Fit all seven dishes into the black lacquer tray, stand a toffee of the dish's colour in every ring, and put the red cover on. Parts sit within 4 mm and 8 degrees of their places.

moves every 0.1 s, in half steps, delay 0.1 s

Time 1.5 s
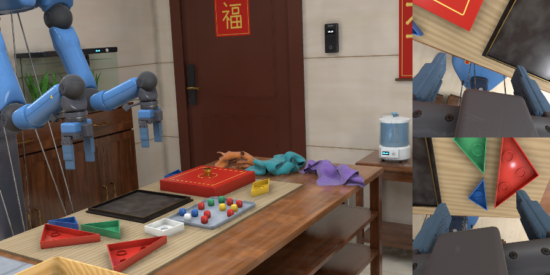C510 R401583650500600500464500407094e340550696 L444589749500600500464500407094e382548795

hold
B502502498
B507508493
B513516486
B519523480
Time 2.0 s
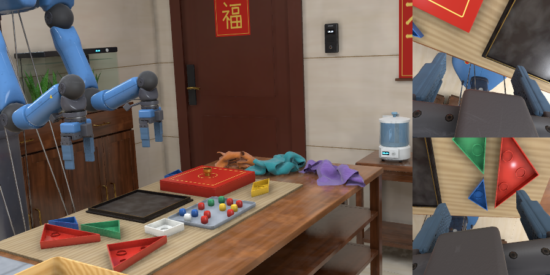C510 R401583650501600500463500407094e341550696 L446588748500600500463500407094e383548795

B525529475
R508500504 B529533471
B531536467
B532537466
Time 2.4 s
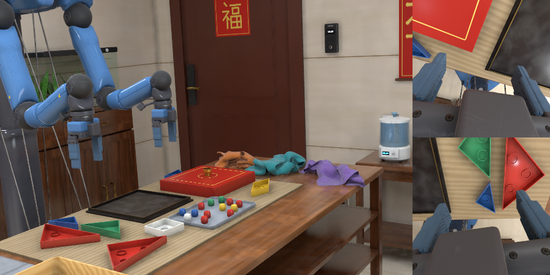C510 R407583652500600500456500410094e349550702 L460589746500600500455500410094e399548797

B532536467
B529534469
B526530472
B522525477
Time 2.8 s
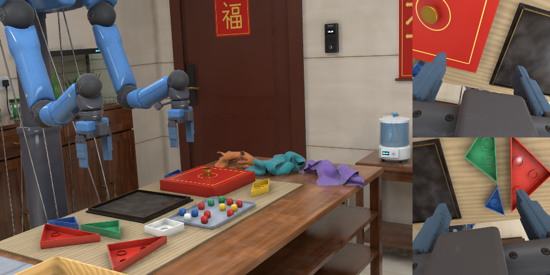C510 R413583652500600500447500415094e361550708 L475589741500600500447500415094e420548798

B516519484
B509512490
hold
hold
